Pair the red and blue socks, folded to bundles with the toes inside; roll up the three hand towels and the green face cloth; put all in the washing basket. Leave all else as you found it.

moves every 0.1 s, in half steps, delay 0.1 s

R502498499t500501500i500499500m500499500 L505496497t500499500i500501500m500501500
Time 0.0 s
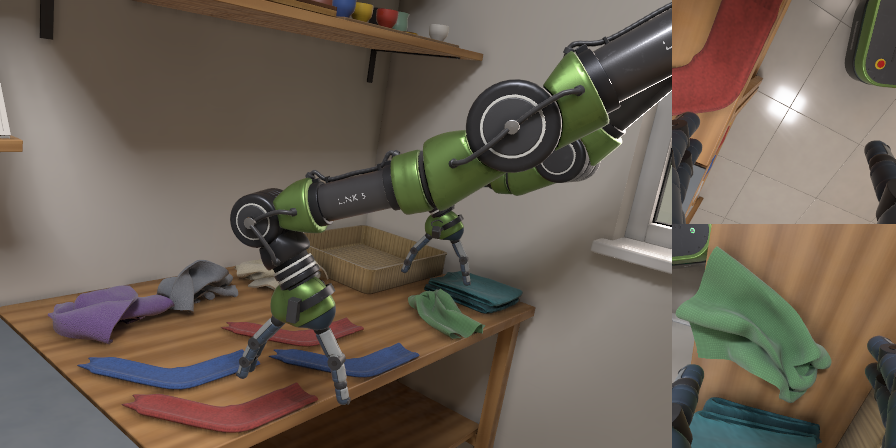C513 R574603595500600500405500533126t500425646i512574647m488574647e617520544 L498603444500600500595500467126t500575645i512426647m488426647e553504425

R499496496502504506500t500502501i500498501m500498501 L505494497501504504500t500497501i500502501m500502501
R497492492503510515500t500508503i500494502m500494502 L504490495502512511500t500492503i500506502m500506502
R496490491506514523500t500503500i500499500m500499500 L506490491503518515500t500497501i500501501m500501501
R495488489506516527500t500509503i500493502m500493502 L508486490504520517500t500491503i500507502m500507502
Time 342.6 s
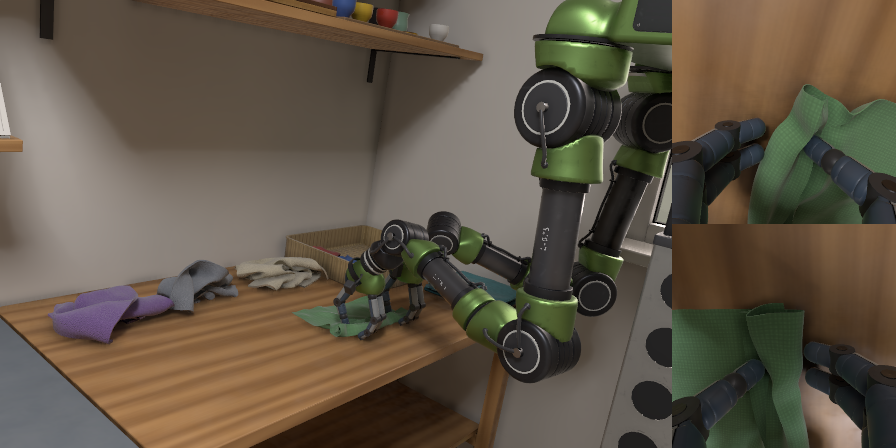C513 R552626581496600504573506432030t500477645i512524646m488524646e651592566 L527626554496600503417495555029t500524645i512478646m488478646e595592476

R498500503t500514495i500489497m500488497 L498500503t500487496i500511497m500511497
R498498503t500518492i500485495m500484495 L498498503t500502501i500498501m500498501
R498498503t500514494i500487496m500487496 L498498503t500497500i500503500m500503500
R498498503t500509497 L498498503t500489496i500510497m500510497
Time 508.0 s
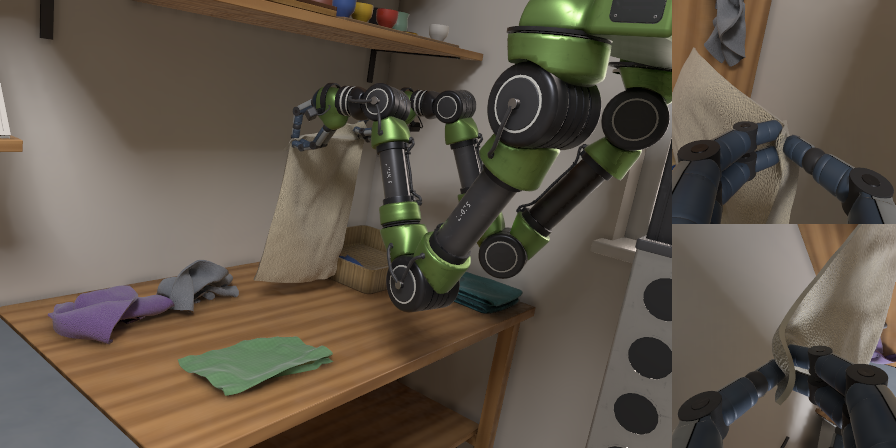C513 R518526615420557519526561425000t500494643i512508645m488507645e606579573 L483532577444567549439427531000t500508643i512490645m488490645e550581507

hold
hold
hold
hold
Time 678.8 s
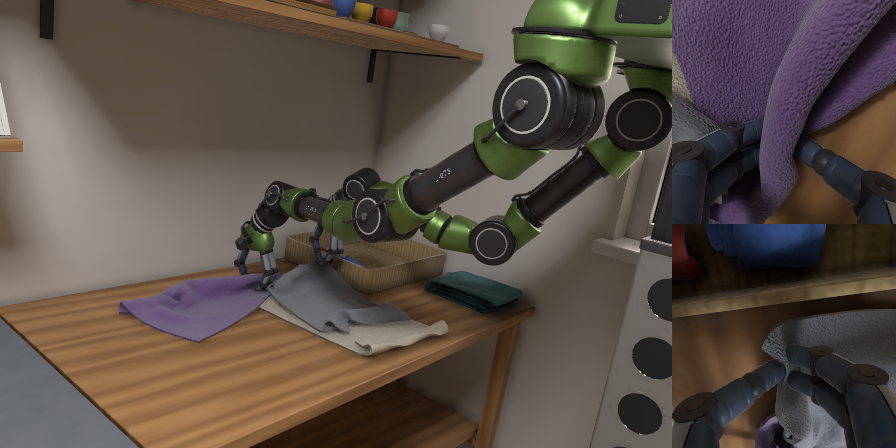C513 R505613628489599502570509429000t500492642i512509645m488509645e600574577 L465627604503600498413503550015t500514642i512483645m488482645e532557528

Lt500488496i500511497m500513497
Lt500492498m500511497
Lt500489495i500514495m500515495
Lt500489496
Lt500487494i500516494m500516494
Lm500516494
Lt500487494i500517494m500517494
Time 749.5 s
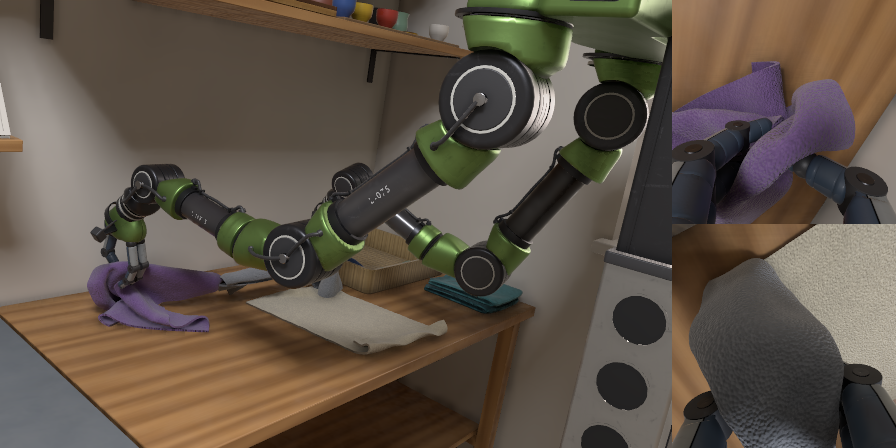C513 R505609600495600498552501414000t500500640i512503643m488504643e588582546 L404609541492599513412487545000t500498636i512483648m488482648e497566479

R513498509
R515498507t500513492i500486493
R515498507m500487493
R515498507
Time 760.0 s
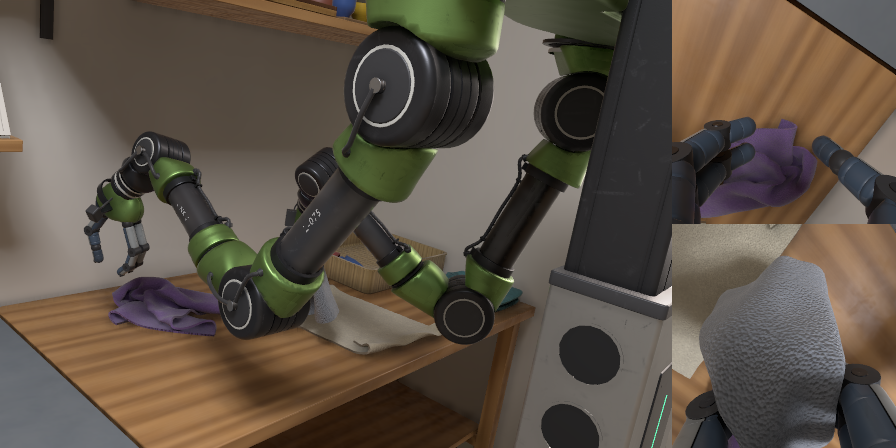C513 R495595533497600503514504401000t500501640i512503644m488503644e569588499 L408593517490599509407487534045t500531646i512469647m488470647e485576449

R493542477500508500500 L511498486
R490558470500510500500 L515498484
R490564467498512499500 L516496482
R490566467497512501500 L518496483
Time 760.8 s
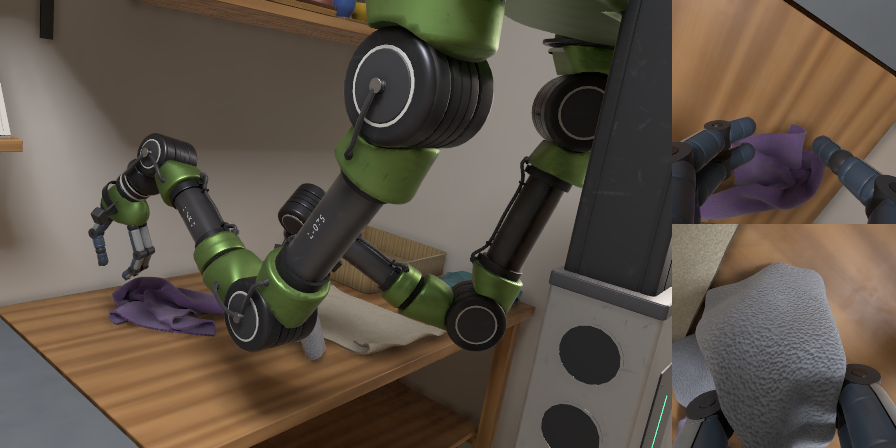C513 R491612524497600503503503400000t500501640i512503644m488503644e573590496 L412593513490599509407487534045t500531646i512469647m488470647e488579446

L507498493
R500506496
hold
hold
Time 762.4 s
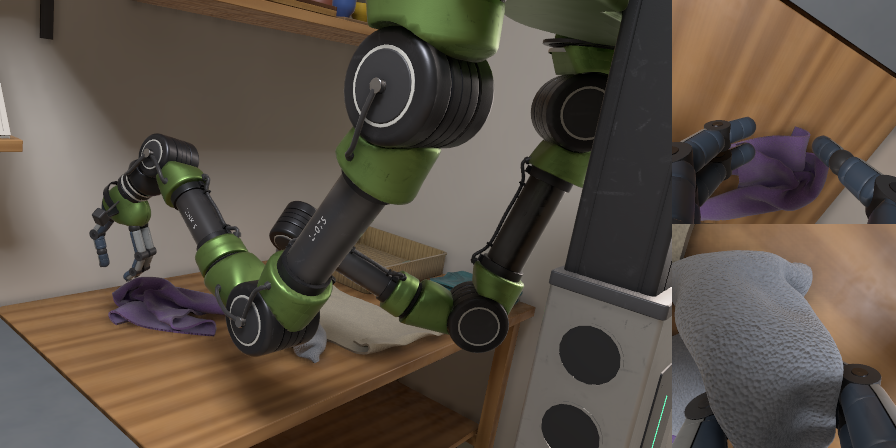C513 R489618520497600503501503400000t500499641i512504644m488504644e573590495 L413593511490599509407487534045t500531646i512469647m488470647e489580445

R491506480498496499500t500480504i500516502m500516502
R493504481500496500500t500492502i500507501m500506501
R494504487t500489501i500511501m500511501
R495502490t500496500i500504500m500504500
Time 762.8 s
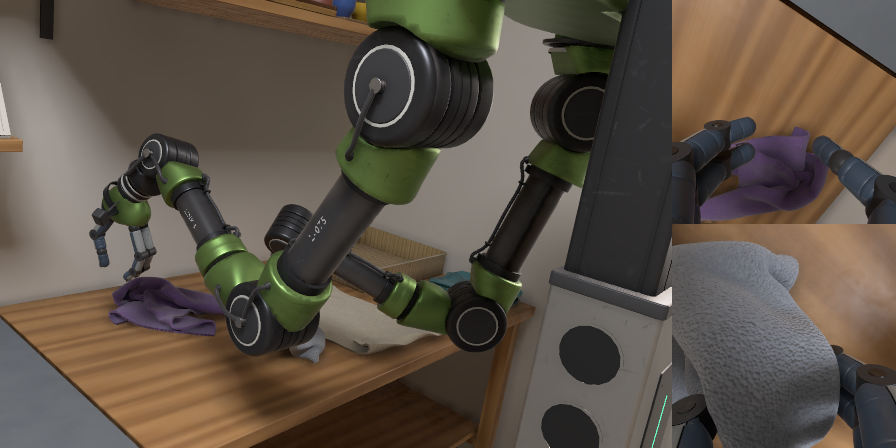C513 R487620517498600502503502400017t500482645i512517646m488517646e572589494 L413593511490599509407487534045t500531646i512469647m488470647e489580445

Rt500488500i500512500m500512500
R499500494t500497500i500503500m500503500
R500500496t500490500i500510500m500510500
R500500496t500497500i500504500m500504500
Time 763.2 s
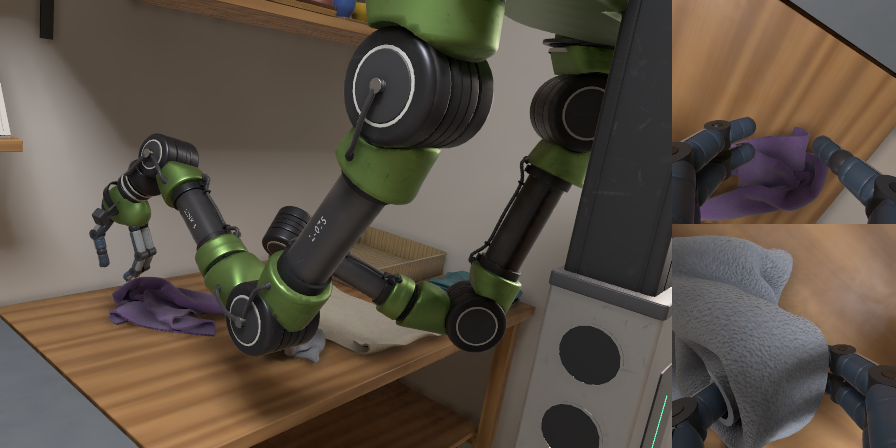C513 R486620516498600502503503400035t500473646i512525647m488525647e571589494 L413593511490599509407487534045t500531646i512469647m488470647e489580445

Rt500489500i500512500m500511500
R500500496t500497500i500503500m500503500
Rt500490500i500510500m500510500
R500498496t500497500i500503500m500504500
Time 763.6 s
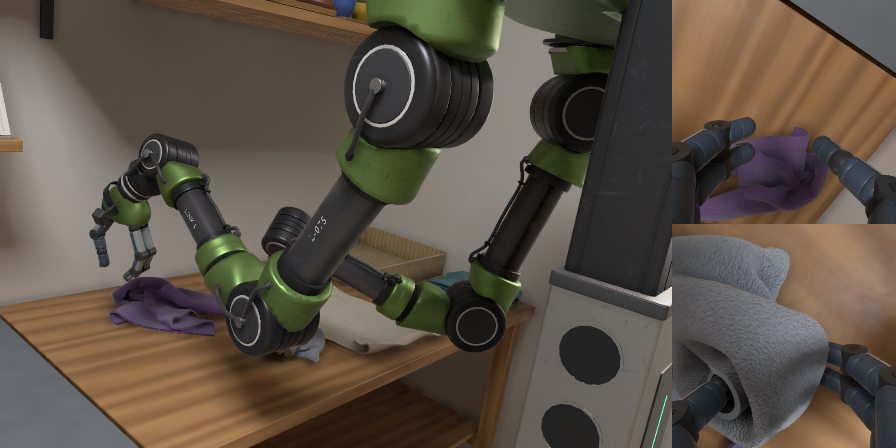C513 R486620515498600502503502400050t500466646i512533647m488533647e571589494 L413593511490599509407487534045t500531646i512469647m488470647e489580445

R499494497t500489500i500511500m500511500
R501488498t500491500i500509500m500509500
R500472500500496500500t500492500i500508500m500508500
R501456503500494500500
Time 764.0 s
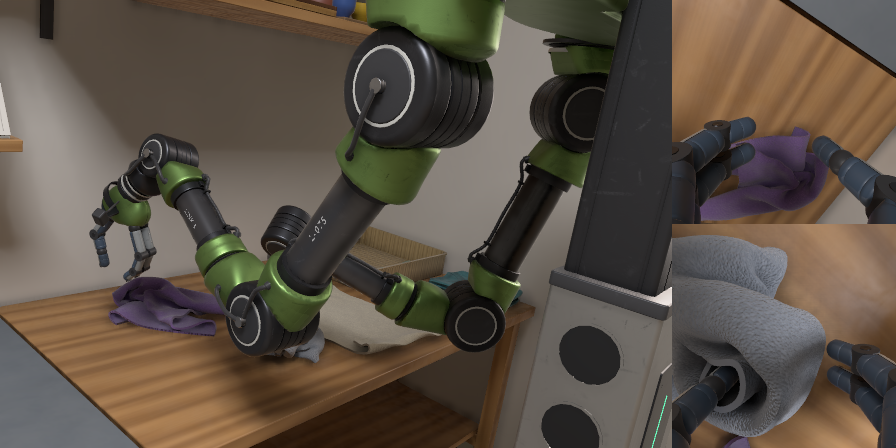C513 R486619515498600502503502400071t500455646i512544647m488544647e571589494 L413593511490599509407487534045t500531646i512469647m488470647e489580445

R498440506500492500500
R498432506500492500500
R500430507500492500500
R500432507500494500500
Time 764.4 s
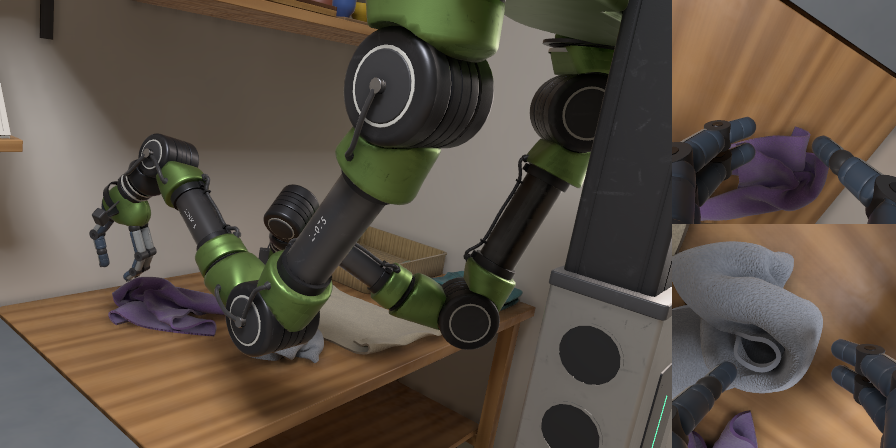C513 R485609516497600502508502400076t500453646i512546647m488546647e568588494 L413593511490599509407487534045t500531646i512469647m488470647e489580445

R501452506500496500500
R502474501
hold
hold
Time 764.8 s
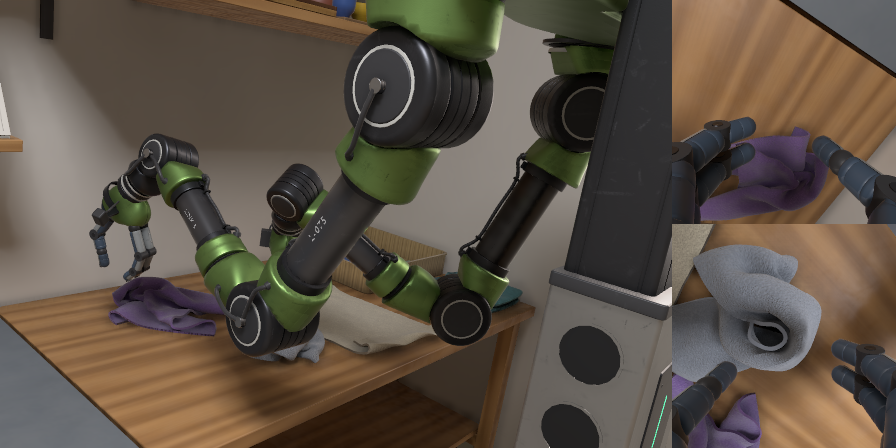C513 R485602517497600502510502401076t500453646i512546647m488546647e565587494 L413593511490599509407487534045t500531646i512469647m488470647e489580445

hold
R501490536502492501500t500503500i500498500m500497500 L510500504498494499500i500501500
R500480571503486502500t500505500i500497500 L516500508499488497500t500498500m500501500
R502472598503482502500t500503500 L521502511499482497500t500499500
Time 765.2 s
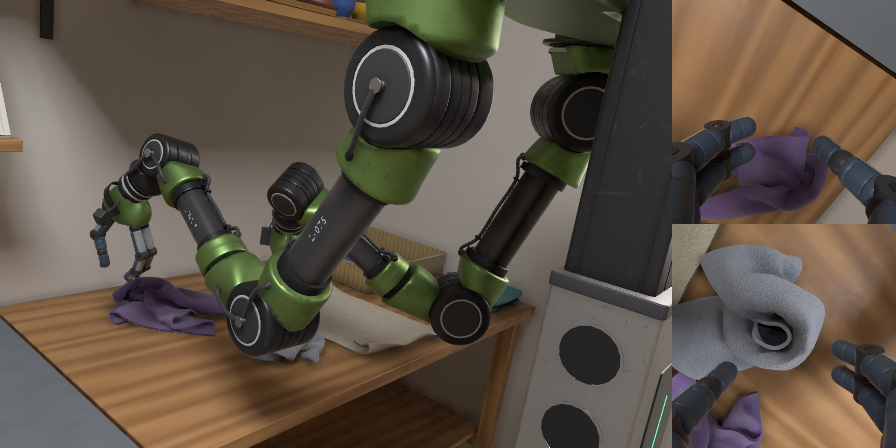C513 R485601520497600503513503401074t500454646i512545647m488545647e565587495 L413593511490599509406488532045t500531646i512470647m488470647e489580445

R503470604505480503500t500505500i500495500m500495500 L521502511498482496500t500498500
R502470605505480503500t500505500i500495500m500495500 L521502511498482496500i500501500m500501500
R503472604507480504500i500495500m500495500 L522502509499482494500i500501500
R501472603507480504500t500505500i500495500m500495500 L524504511499480494500i500502500m500502500
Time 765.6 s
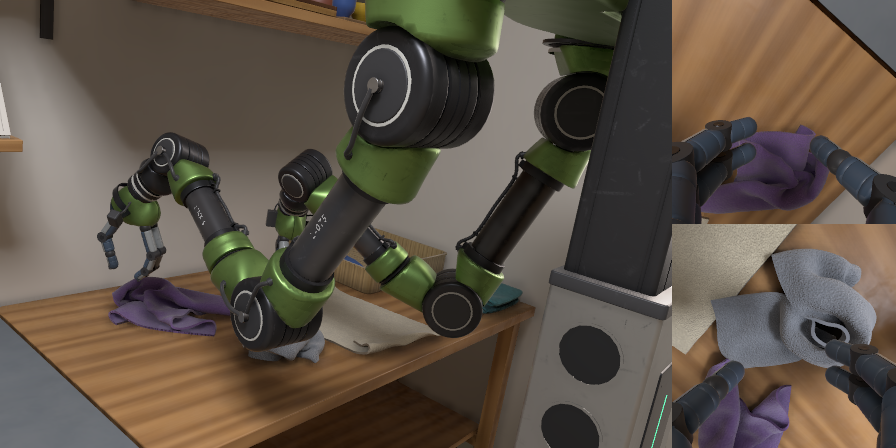C513 R485597535496600504523505403065t500459646i512541647m488541647e564586500 L416593513491599507403490523042t500530646i512470647m488470647e490579447

R501474600507480504500t500505500i500495500m500495500 L528506515499480494500
R499480594507482504500i500495500m500495500 L535512523498476496500
R499486587505484503500t500506499i500495499m500495499 L543520530498468496500
R496490581505486503500t500502500i500497500m500497500 L553524536499464494500
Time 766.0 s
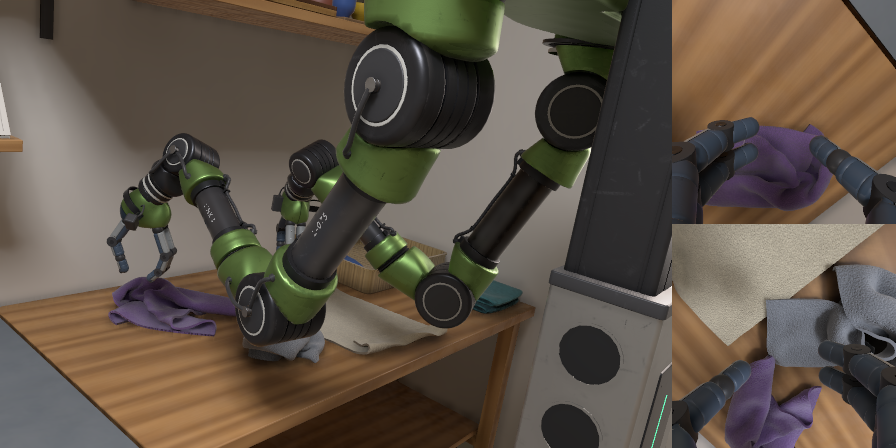C513 R485592555493600507535509407053t500465646i512535647m488535647e562585506 L422595516494600505401493509040t500529646i512472647m488472647e491578450

R494492577505486503500t500505499i500496499m500496499 L555526540499462494500
R495496575505486503500t500501500i500498500m500498500 L558528539497462493500
R495496575505486503500t500504500i500498500m500498500 L558530539496462495500
R495496575505486503500t500500501 L557530541496462495500
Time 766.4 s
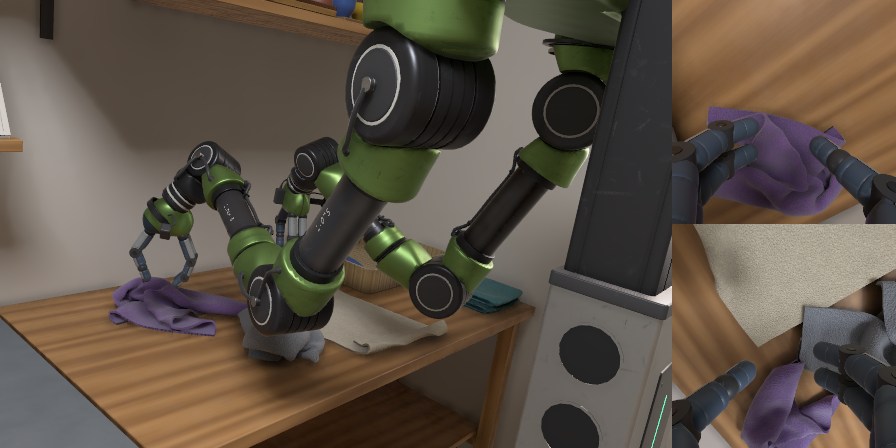C513 R483591569491599508543512410045t500469645i512531646m488531646e561583512 L431600523496600503401497486040t500529646i512472647m488472647e494577455

R495496575507484504500t500503500i500498500m500498500 L557530541498462496500
R492494576507484504500t500499500 L557530541499462494500
R494496569506486502500 L555528537499464494500
R495496549t500499500 L539520525498476496500
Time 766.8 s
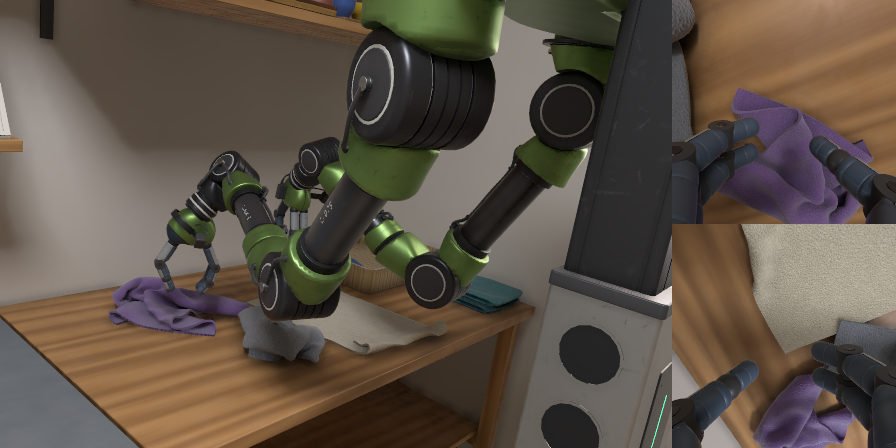C513 R482591582488599510551515415042t500470645i512530646m488530646e560581518 L441606530499600501407499464040t500529646i512472647m488472647e496574461

R499498523502496501500 L520508513
R501498506
R501496498
hold
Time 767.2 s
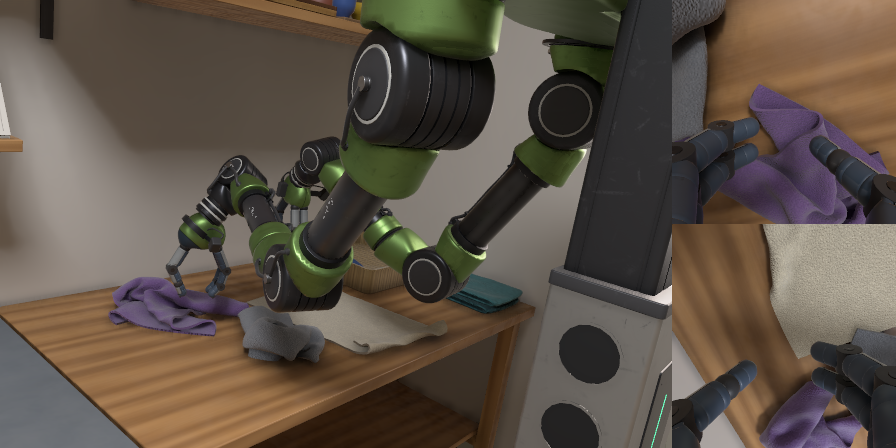C513 R482591587488599511553516417043t500470645i512529646m488529646e559580521 L444608533500600500410499457040t500529646i512472647m488472647e497572465

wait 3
R499498497 L499500497
R498498496
hold
hold
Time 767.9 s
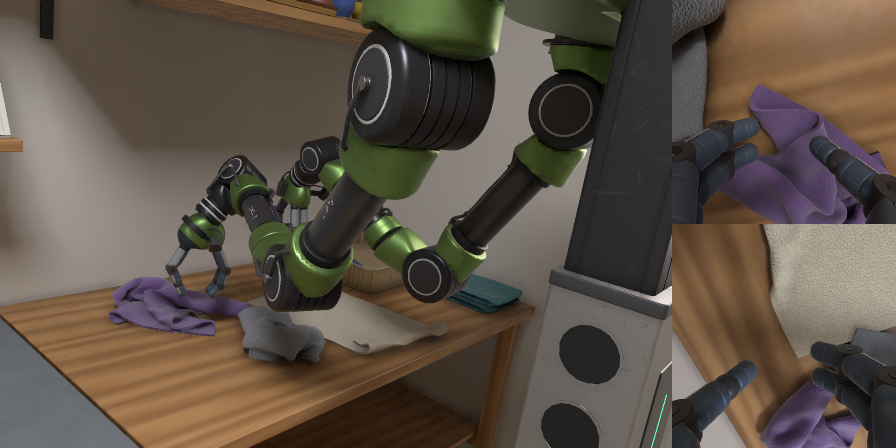C513 R481590587488599511553516417043t500470645i512529646m488529646e559580521 L444608533500600500410500457040t500529646i512472647m488472647e497572465

hold
L508510498500492500500t500499500
L515524498500484500500m500501500
L522534500500478500500i500501500
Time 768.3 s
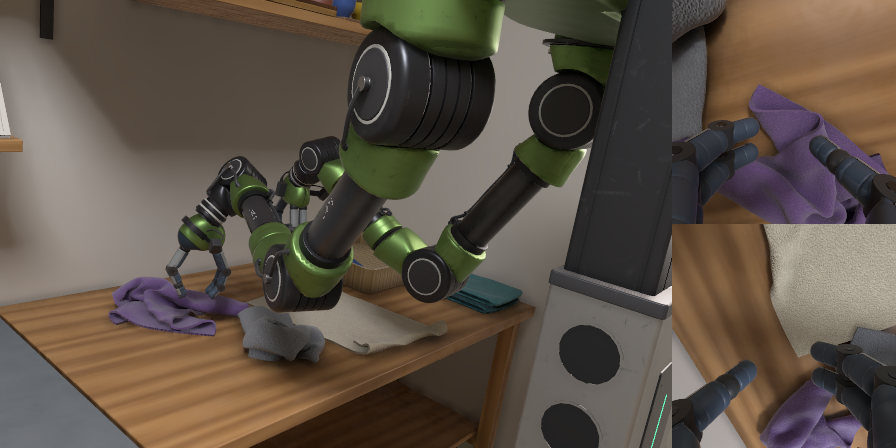C513 R481590587488599511553516417043t500470645i512529646m488529646e558580521 L445609533500600500411500455040t500529646i512472647m488472647e497572465

L522536500501476498500t500498500
L522534500501476498500t500499500
L519534500500478500500i500501500
L514532500500484500500
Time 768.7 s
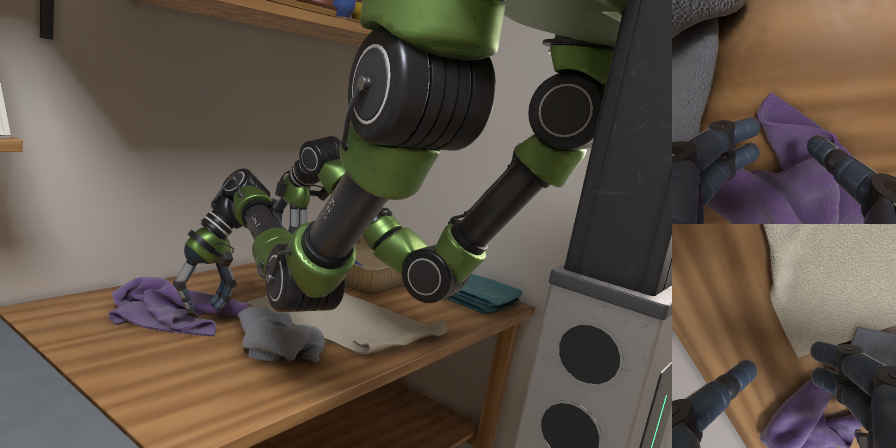C513 R481590587488599511553516417043t500470645i512529646m488529646e558580521 L448615533500600500418500442037t500527646i512473647m488473647e498572465

L510530499500490500500
L506528499500494500500
L504528498502494501500
L503528499
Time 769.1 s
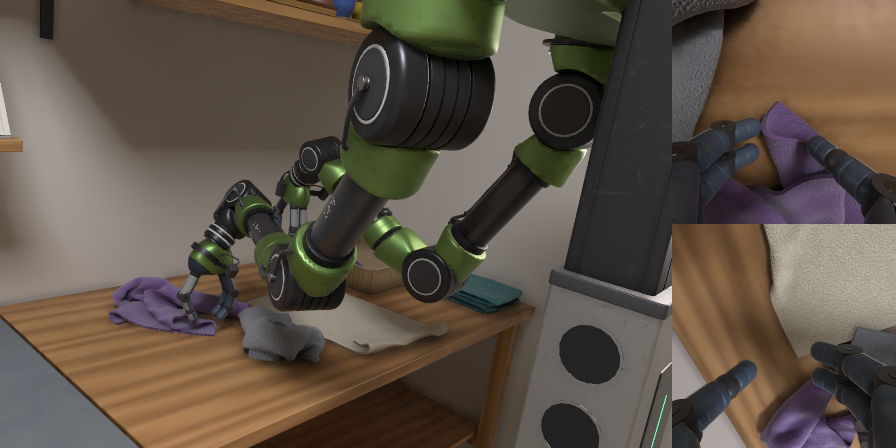C513 R481590587488599511553516417043t500470645i512529646m488529646e558580521 L450620533500600500422500438037t500528646i512473646m488473647e498572465

L503526499500496500500
hold
L501508498
hold
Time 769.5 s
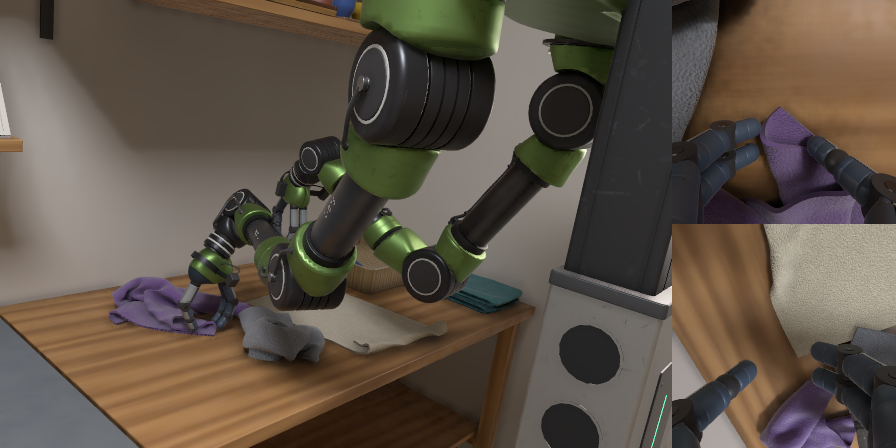C513 R481590587488599511553516417043t500470645i512529646m488529646e558580521 L450625534500600500423500436037t500528646i512473646m488473647e499571466

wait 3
L501500498
L501504498t500499500
L501506498t500495499i500503500m500503500
L501506498t500496500m500504500
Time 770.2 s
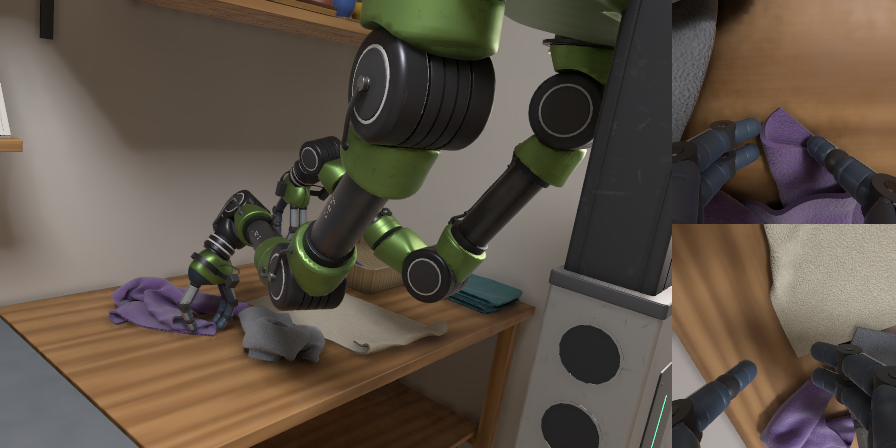C513 R481590587488599511553516417043t500470645i512529646m488529646e558580521 L450626534500600500424500436037t500527646i512473646m488473647e498571466

L501504498t500495498i500503499m500504499
L501504498t500488497i500509498m500509498
R501500498 Lt500483494i500512496m500512496
L501504498t500488496i500509497m500509497
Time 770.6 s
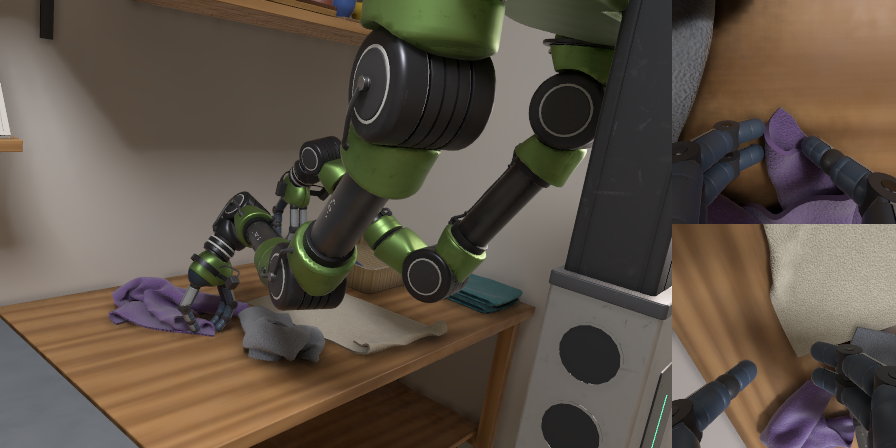C513 R481590587488599511553516417043t500470645i512529646m488529646e558580521 L450627534500600500424500436026t500521644i512478646m488478646e498571466

Lt500495499i500505499m500505499
L501502498t500502502i500500501m500500501
Lt500504503i500498502m500498502
L501504498t500505503
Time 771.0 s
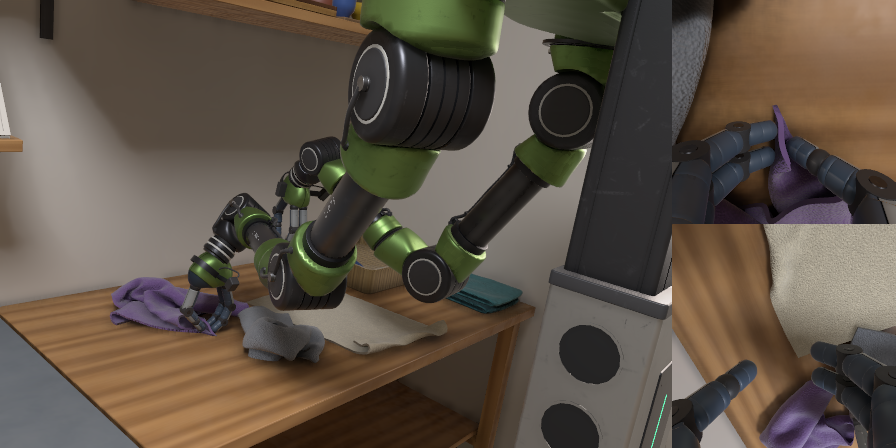C513 R481591587488599511553516417043t500470645i512529646m488529646e559580521 L450627534500600500423500436007t500510642i512486644m488486644e498571466

Li500498502m500498502
hold
Lt500505503i500499501
Lm500498501
Lt500506503i500498501
Lt500508503i500497501m500496501
Lt500509502i500496500m500495500
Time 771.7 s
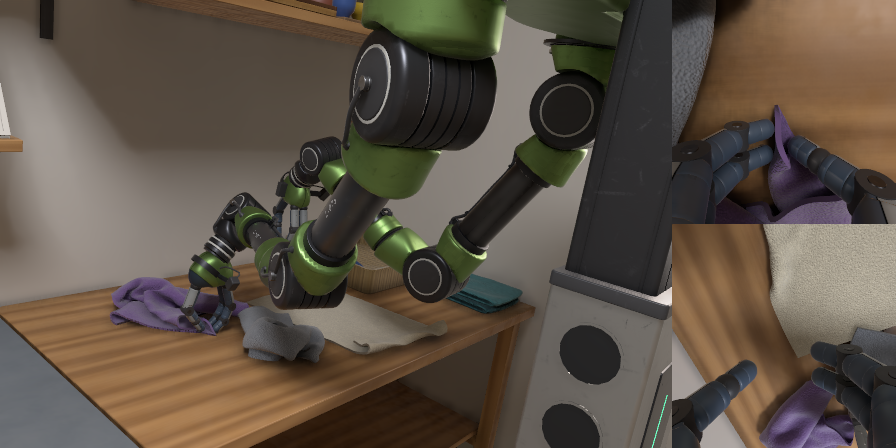C513 R481591587488599511553516417043t500470645i512529646m488529646e559580521 L450627534500600500423500436011t500512643i512484646m488484646e498571466

Lt500510502i500496500m500496500
Lt500511502m500496500
Lt500509503i500500501m500500501
Lt500502502i500501500m500501500
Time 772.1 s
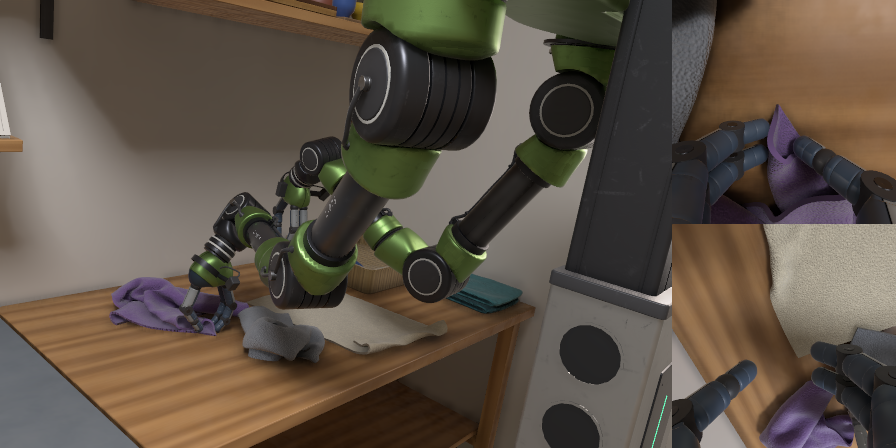C513 R481591587488599511553516417043t500470645i512529646m488529646e558580521 L450627534500600500423500436020t500517643i512480646m488480646e498571466

L500506493t500496500i500505499m500505499
L500506493t500491497i500508497m500508497
L500506496501500498500t500489496i500510497m500510497
Lt500490496i500508497m500509497
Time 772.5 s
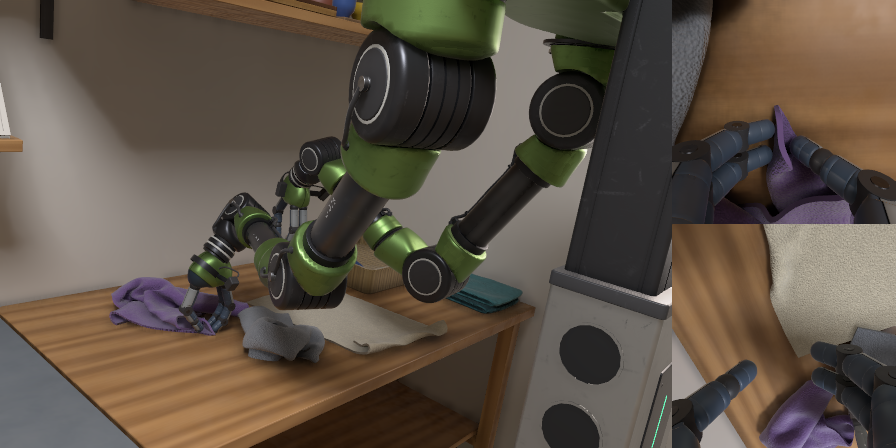C513 R481591587488599511553516417043t500470645i512529646m488529646e558580521 L450627534500600500423500436009t500512642i512486645m488485645e498571466

Lt500491497i500508498m500508498
L504502498t500492497i500508498m500508498
L502504497t500493498i500507498m500507498
Li500506498
L502506497t500495499i500504499m500505499
Lt500496499i500503499m500504499
Lt500495499i500505499m500506499
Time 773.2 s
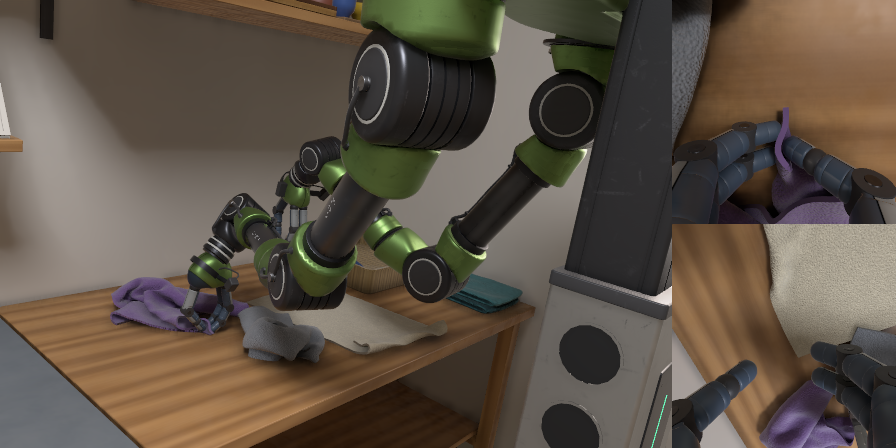C513 R481591587488599511553516417043t500470645i512529646m488529646e558580521 L450627534500600500423500436002t500508642i512490644m488489645e498571466

Lt500492497i500507498m500508497
Lt500489495i500509496m500510496
Lt500484492i500513494m500514494
L502506497t500483492i500514494m500515494
Lt500483491i500514494m500516493
Lt500483491
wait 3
L502492497
L503480495
R501498498 L503468492
L501462487t500483491i500514494
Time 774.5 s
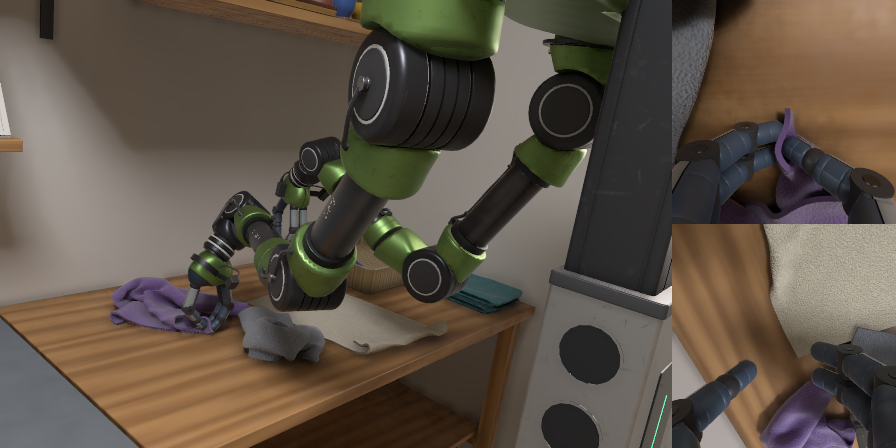C513 R481591587488599511553516417043t500470645i512529646m488529646e558580521 L450626534500600500424500436000t500507642i512491644m488489645e499572465

L500460478500506500500
L498460470500514500500
L495460463500518500500t500482491
L494460461500520500500
